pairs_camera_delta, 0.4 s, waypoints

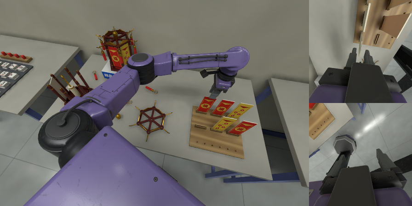R 503 278 247, 0 54 84, 80 51 -33, 94. L 289 -45 632, 0 54 84, -24 82 -52, 25. Base. Head 37 57. Camera 711, 0 -54 -84

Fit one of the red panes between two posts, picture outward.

R: position x=+0 y=+0 z=+0 | L: position x=+1 y=+27 z=+45 rotation rx=+0.0 ry=-0.2 rz=-0.4 | base forward=+0 left=+0 turn_left=+0.0
